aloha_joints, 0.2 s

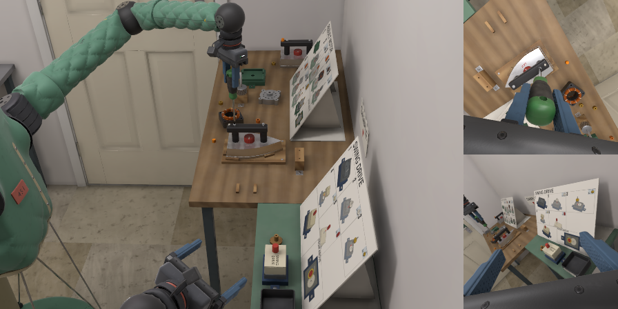R joints 29 56 13 110 -74 70 -8, 709 -487 318, 61 76 -22, 71 -65 -27, 110. L joints 113 52 -92 98 -72 104 -95, 757 304 284, -3 -1 -100, -59 81 1, 31. Torso joints 504. Base. Camera 757 -1246 1151, -1 80 -60, 100 -3 -5
[1.968, 0.904, -1.612, 1.716, -1.254, 1.808, -1.664, 0.29, 0.513, 0.982, 0.224, 1.918, -1.289, 1.227, -0.141, 1.00, 0.504, 0.000, 0.000, 0.000]

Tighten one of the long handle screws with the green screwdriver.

[1.950, 0.909, -1.593, 1.724, -1.267, 1.807, -1.826, 0.20, 0.514, 0.982, 0.223, 1.918, -1.289, 1.227, -0.140, 1.00, 0.503, 0.000, 0.000, 0.000]
